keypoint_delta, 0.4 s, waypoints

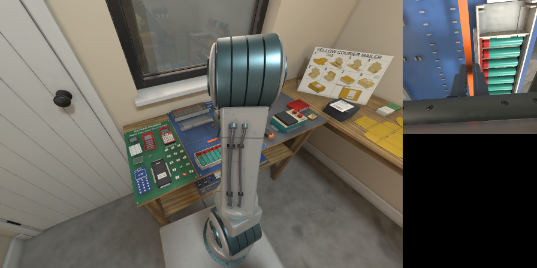R 87 523 483, -13 99 -5, 44 1 -90, 9. Base. Camera 585, 0 72 69, 100 0 0

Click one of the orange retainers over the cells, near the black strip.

R470507415504499491496499507 B500500500
